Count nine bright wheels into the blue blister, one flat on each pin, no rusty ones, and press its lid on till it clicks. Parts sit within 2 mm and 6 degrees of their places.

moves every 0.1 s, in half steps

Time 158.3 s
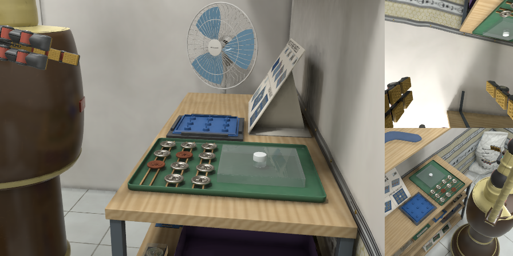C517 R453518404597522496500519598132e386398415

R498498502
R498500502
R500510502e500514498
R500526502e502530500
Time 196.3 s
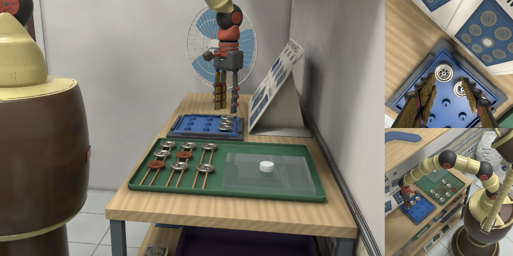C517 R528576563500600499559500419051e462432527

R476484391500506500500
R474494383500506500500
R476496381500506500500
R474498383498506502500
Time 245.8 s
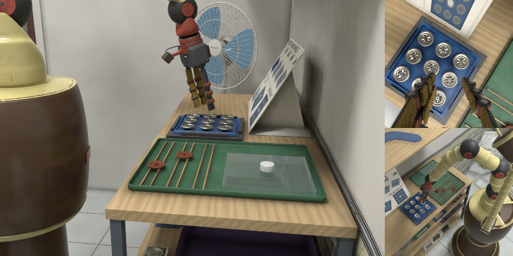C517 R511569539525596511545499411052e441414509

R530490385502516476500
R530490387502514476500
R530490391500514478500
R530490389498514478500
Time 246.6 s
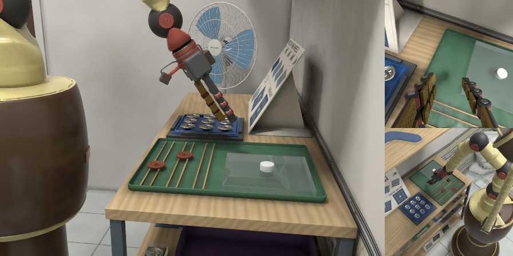C517 R523566495556583504523490403051e438414490

R532490381506514476500e509522444
R530490383510512478500e515522436
R530494385512510486500e523522432
R534498395512510492500e533520437
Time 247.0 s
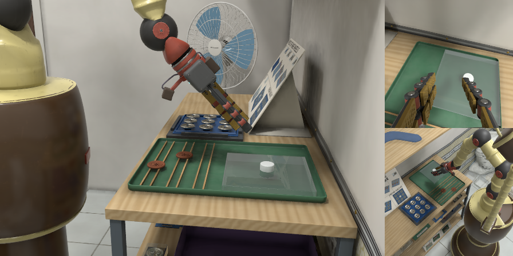C517 R530564471567574505513494401051e441418477

R532516419510510498500
R527524449506508500500
R518524478502506500500
R510516496
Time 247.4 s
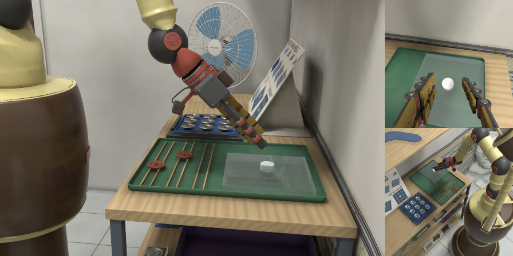C517 R536569459568573506508500400051e448423469

R502506502
hold
hold
R498498502
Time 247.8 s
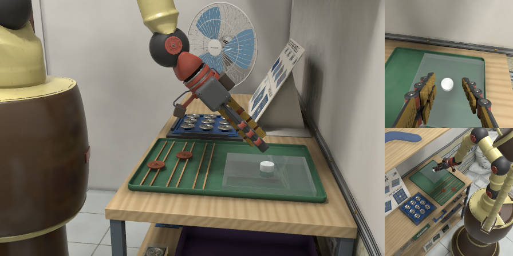C517 R536570459568573505508500400051e448424469

hold
R502508502
R508520504
R514534506
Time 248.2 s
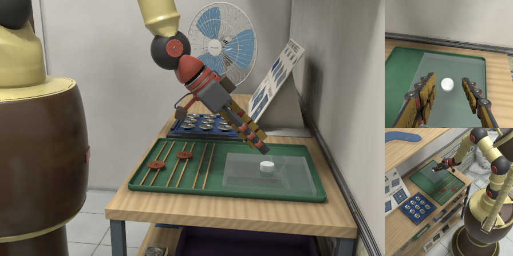C517 R537572459568573505508499400051e450426468

R518540506
R516536504
R512524502
R506512502
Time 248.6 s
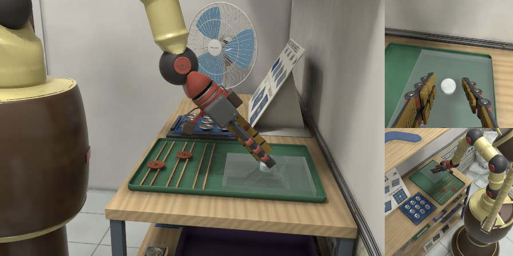C517 R541580460568573505508500400051e456432468

R502508502
hold
hold
R498496500500500500465
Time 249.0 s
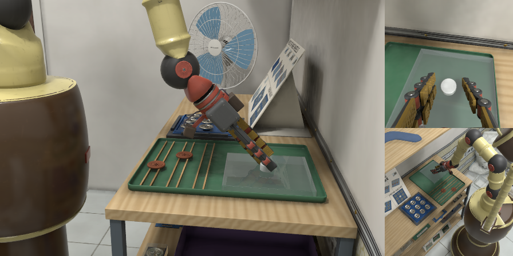C517 R542582460568573505508500400051e457434468

hold
hold
hold
hold
hold
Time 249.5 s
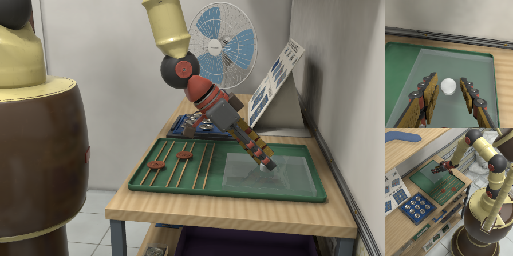C517 R542582460568573505508500400039e457434468

hold
hold
hold
hold
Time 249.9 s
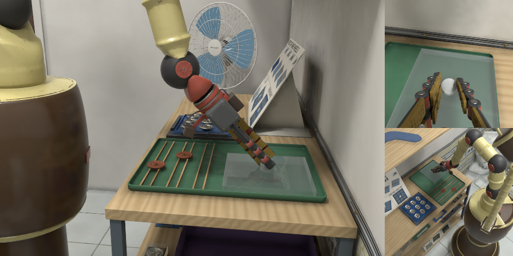C517 R542582460568573505508500400029e457434468

hold
hold
hold
R498486502
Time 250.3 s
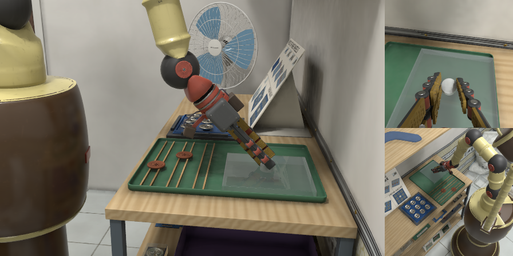C517 R542582460568573505508500400029e457434468

R498474502
R498456506
R494444512
R489442532
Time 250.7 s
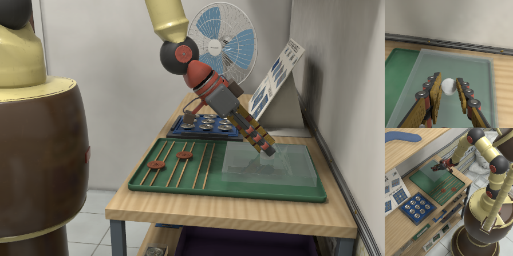C517 R541573462568573505508499400029e453428470

R479454558
R472472581
R470486595
R466494603
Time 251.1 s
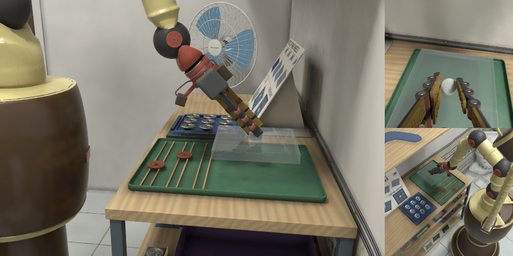C517 R536568479568573504507499400029e446422479

R466496603502498498500
R464498603
R466498601
R466498603
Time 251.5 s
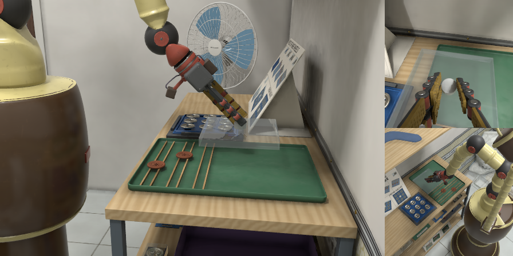C517 R529568500568573504507499400029e442421491

R466496603
R466496601
R466496601
R466498601
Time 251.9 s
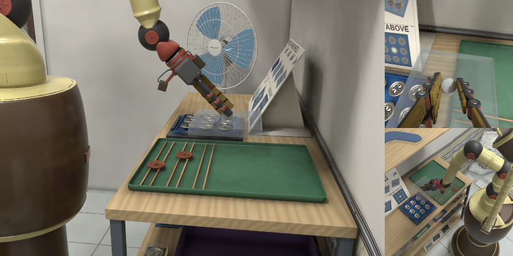C517 R522568521569573504507499400029e439420504

R466498601
R466500601
R466500601
R468506591
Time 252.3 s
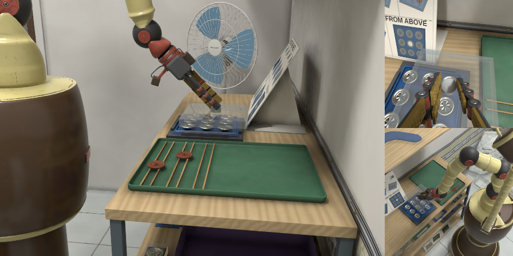C517 R515569543569573505508499400029e437420517

R472508579502498502500
R479510562
R483506544502498500500
R487504528
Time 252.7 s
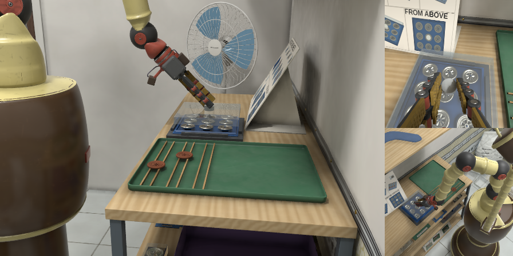C517 R511571555568573505508499400029e436422526

R492500516
R496498508
hold
hold
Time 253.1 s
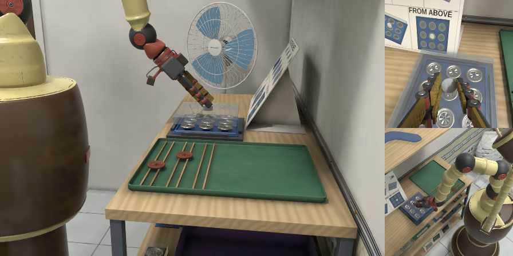C517 R511572556568573506509500400029e436423528

R500504498
R502512500
R504516500
R504512500
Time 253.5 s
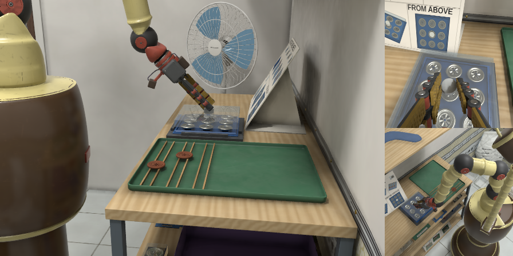C517 R512575557568573506509500400029e438425529

R500510498
R498510498
R496512498500500500500
R498512498
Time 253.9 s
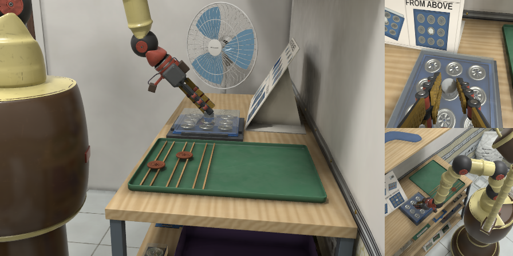C517 R512578557568573505509500400029e439428530

R498512498
R498512500
R500516500
R502522500
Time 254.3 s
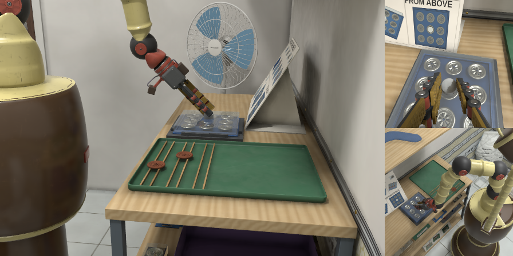C517 R511579557569573505508500400029e440429531

R500526500
R502526502
hold
hold
R502514500
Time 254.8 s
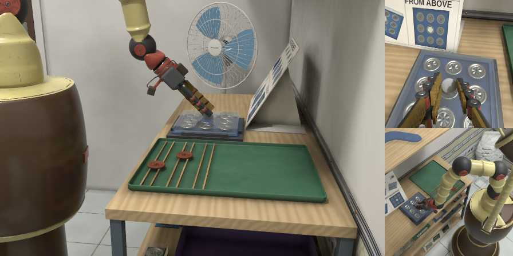C517 R511579556569572506508500400029e440430532

R502504500
R502496500
R502490502
hold
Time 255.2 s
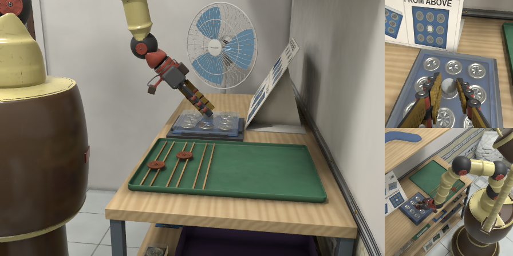C517 R511579556568573505508499400029e440429531

R502488502
hold
hold
hold
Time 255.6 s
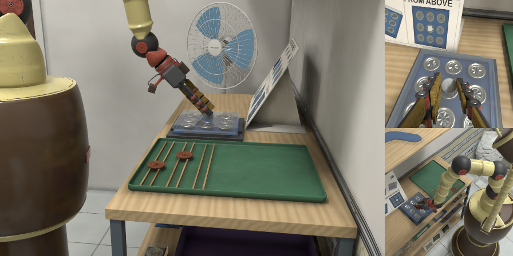C517 R511579557567574505508499400029e440428531

R502496500
R502502500502500498518
hold
R502500502
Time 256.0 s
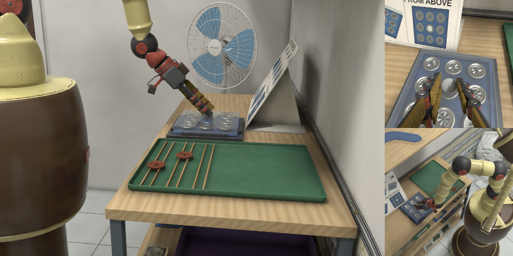C517 R511579556568573505508499400029e440429531

hold
hold
hold
hold
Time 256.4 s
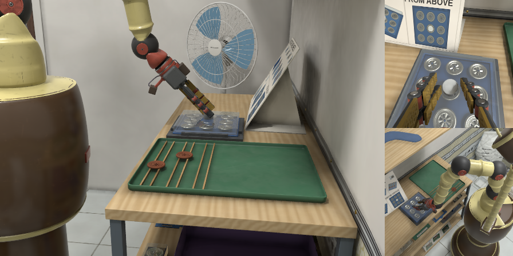C517 R512579557568573505508499400046e440429531

hold
R496494496
R490480496
R484462498502500500538
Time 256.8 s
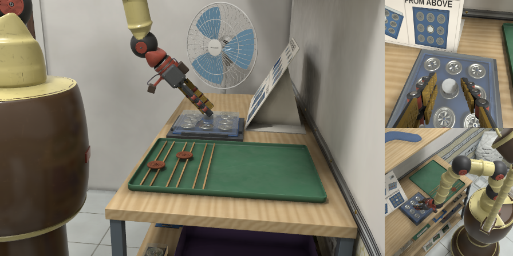C517 R511577557568573505508499400047e439428531

R476440498
R468424495500500500500
R458410493
R452406493
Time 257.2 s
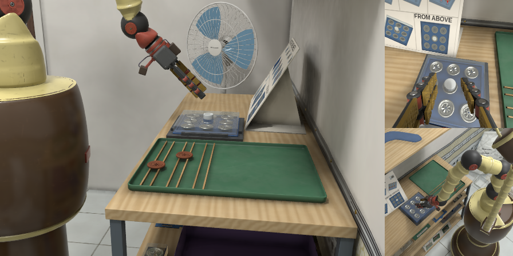C517 R504561556568573506509500400047e429416525

R456414493
R464432495
R476452498
R484468498
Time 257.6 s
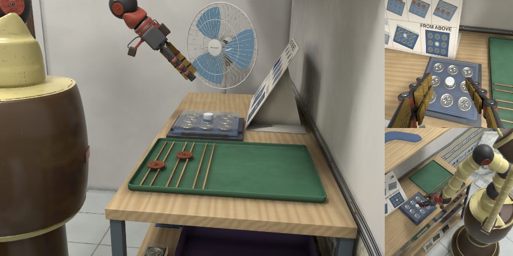C517 R497549556568573506509500400069e419405518

R492482498
hold
hold
hold
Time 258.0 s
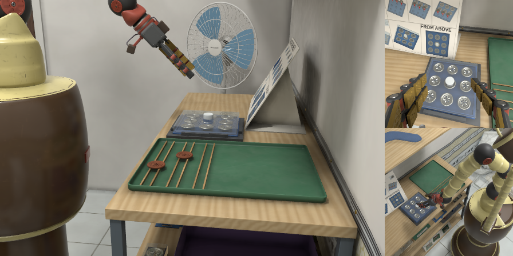C517 R497548556568573506508500400085e417404517

hold
hold
hold
hold
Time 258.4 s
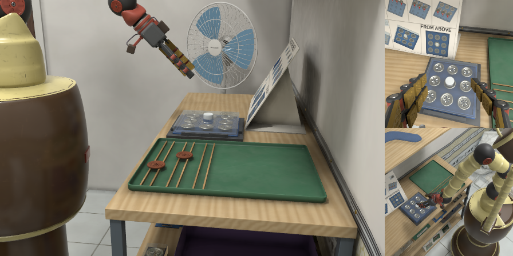C517 R497548556568573505508500400085e417404517

hold
